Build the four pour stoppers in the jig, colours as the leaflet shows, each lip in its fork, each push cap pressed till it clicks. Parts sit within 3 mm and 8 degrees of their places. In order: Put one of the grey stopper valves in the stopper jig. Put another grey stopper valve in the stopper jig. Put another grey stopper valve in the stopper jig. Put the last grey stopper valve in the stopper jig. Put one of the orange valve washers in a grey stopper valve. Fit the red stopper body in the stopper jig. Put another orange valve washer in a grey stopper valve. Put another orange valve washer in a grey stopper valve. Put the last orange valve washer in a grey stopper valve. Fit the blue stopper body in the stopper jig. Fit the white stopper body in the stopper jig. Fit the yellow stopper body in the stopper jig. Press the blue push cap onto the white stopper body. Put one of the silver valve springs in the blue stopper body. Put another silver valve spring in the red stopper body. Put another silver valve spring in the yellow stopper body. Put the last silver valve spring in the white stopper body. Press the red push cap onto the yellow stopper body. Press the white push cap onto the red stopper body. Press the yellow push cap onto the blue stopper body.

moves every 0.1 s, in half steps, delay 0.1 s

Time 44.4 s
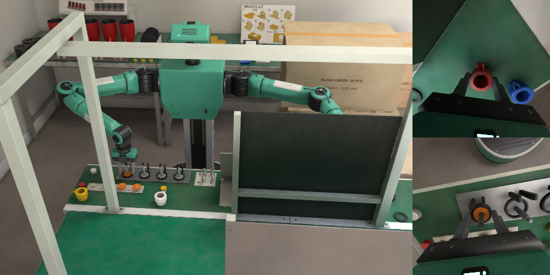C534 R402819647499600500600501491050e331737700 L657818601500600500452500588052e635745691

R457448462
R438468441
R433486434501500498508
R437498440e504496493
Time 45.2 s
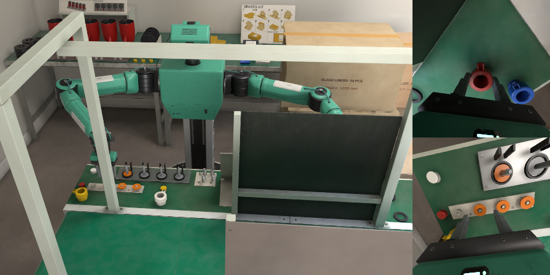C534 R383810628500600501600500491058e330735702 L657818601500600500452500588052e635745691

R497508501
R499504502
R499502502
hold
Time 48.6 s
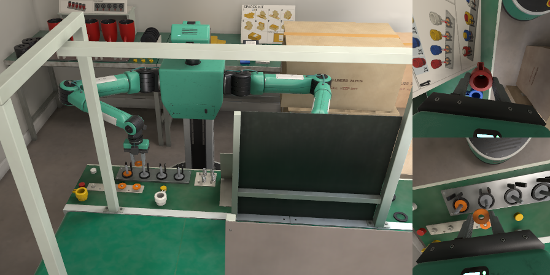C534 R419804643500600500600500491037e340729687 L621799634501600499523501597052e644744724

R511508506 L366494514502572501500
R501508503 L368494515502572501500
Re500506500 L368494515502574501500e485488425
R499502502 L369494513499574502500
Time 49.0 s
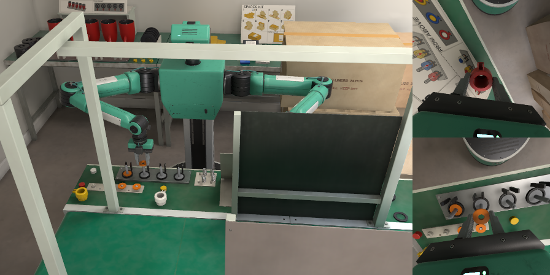C534 R423805645500600500600500491037e341730684 L590797637501600500576500566052e643743714

L369492513499574502500
L371496514502572501500
L369494513502570501500e452480389
Re500494500 L371494514500564500500
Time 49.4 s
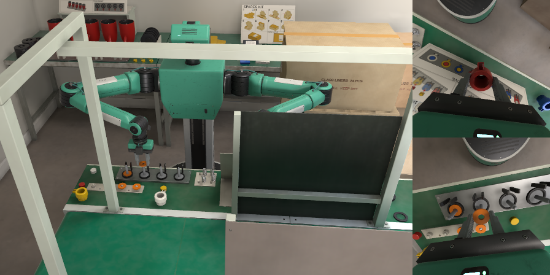C534 R423806645500600500600500491037e341731684 L565797639500600500598500522052e637740694

L381492512500548500500
L392494512499534502500
L414498509501520503500
L433496508502510501500
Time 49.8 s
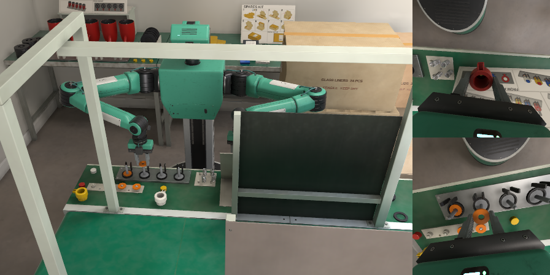C534 R423806645500600500600500491037e341730684 L535795642501600500597499476052e623735671

L454496505500504500500
L472498506
L487498502
L497498501499500502500
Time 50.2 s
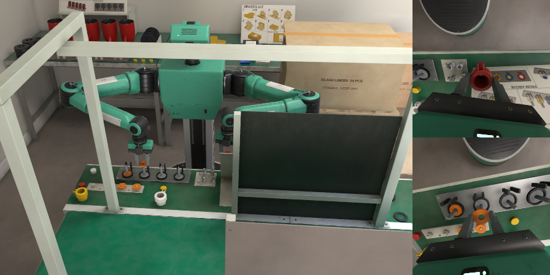C534 R423806645500600500600500491037e341730684 L524795643501600500596499472052e614735661

hold
hold
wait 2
L501500503
L502500501
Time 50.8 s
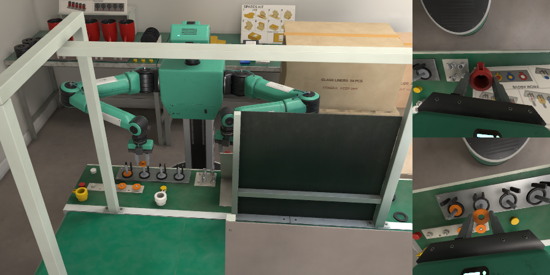C534 R423806645500600500600500491037e341730684 L523795643500600500596500472052e614735661

hold
hold
L501498503
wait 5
R501508503
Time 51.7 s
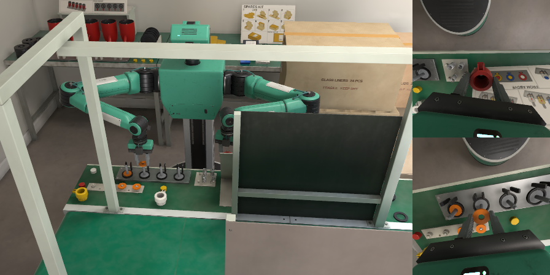C534 R423806645500600500600500491037e341730684 L523795643500600500596500472052e615735661

R500516504
R500520504
R501522503
R500526500
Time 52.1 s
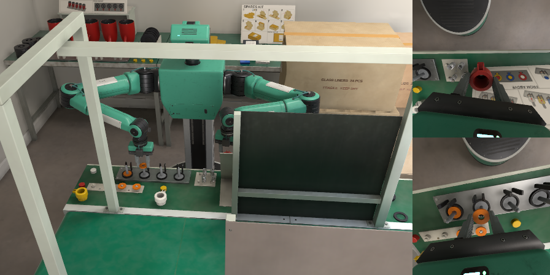C534 R423809646500600500600500491037e341731684 L523795643500600500596500472052e615735661

R499532502
R499536502
R502536501
R502528501
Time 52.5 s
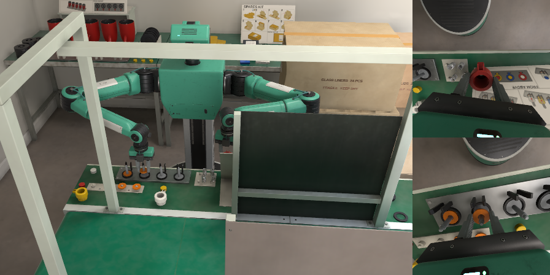C534 R423817646500600500600500491037e342735683 L523795643500600500596500472052e615735661

R499516502
R499506502
hold
hold
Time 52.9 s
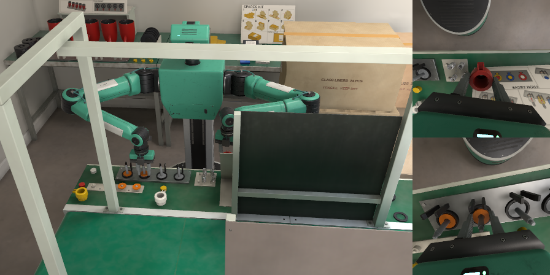C534 R423821646500600500600500491037e342737682 L523795643500600500596500472052e615735661

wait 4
R501498503500500500513
hold
hold
hold
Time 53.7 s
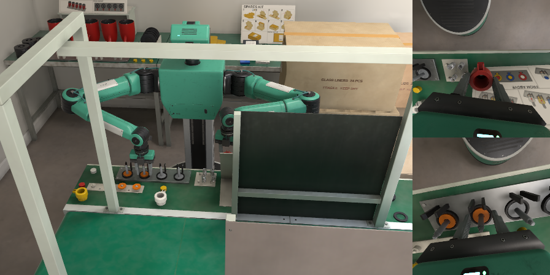C534 R423821646500600500600500491050e342737682 L523795643500600500596500472052e615735661

R500492500e504488497
R500480500e503484499
R495464497
R483450489
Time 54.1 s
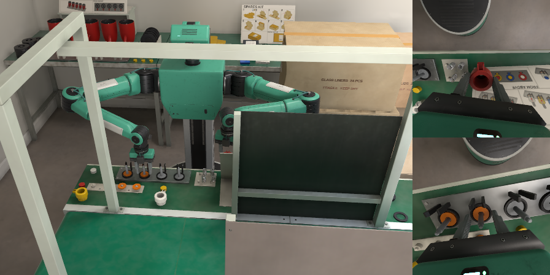C534 R423819645500600500600500491050e342735682 L524795643500600500596500472052e615735661

R465452473
R444464455
R434480445500500500508
R432492444
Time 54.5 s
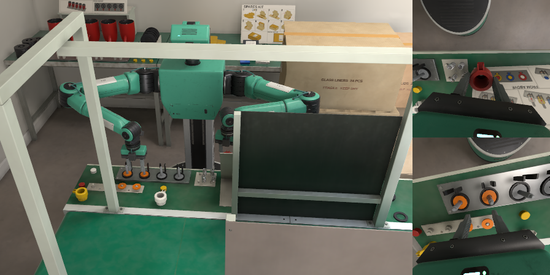C534 R414809637500600500600500491052e339732687 L524795643500600500596500472052e615735661

R436498449
R450502458e499500502
R466506471
R481510485499502502500
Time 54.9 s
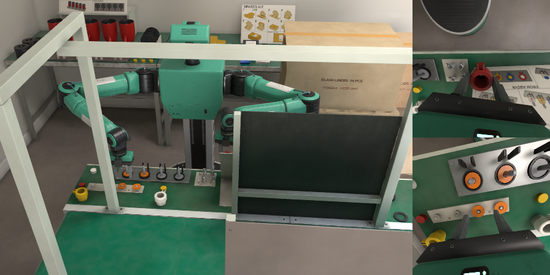C534 R401809627501600500600499491058e337733690 L523795643500600500596500472052e615735661

R489512494
R498508499
R502504501
R502502501
